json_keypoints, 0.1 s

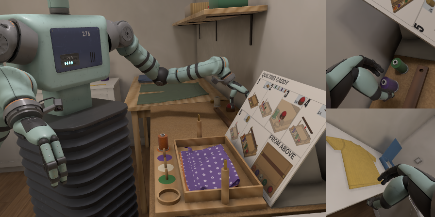R 400 -333 195, 25 -8 -97, 93 -26 26, 45, tips 13 10 105, 18 68 105, 3 68 105. L 452 500 96, 0 -1 -100, -98 -21 0, 46, tips 13 -10 105, 18 -68 105, 3 -69 106. Base. Camera 793 -541 424, -56 78 -29, 82 57 -7
{"right": {"points": [370.4, -324.4, 311.2, 370.2, -325.0, 186.9, 430.8, -342.0, 203.9], "thumb": [12.8, 10.4, 104.6], "index": [18.0, 68.1, 105.0], "middle": [3.3, 68.4, 105.3]}, "left": {"points": [452.8, 501.5, 216.0, 420.3, 493.2, 96.1, 484.7, 506.9, 95.8], "thumb": [12.5, -10.0, 104.6], "index": [18.0, -68.4, 105.5], "middle": [3.3, -68.6, 105.5]}, "base": [0.0, 0.0, 0.000]}

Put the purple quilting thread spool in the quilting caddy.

{"right": {"points": [370.5, -324.6, 311.0, 370.3, -324.9, 186.6, 430.9, -342.0, 203.7], "thumb": [13.1, 10.4, 104.5], "middle": [3.3, 68.1, 105.4]}, "left": {"points": [467.1, 523.3, 209.0, 435.2, 513.0, 89.1, 498.3, 532.4, 88.9], "thumb": [12.6, -10.5, 104.6], "index": [17.2, -68.4, 105.4], "middle": [3.4, -67.9, 105.5]}, "base": [0.0, 0.1, 0.000]}
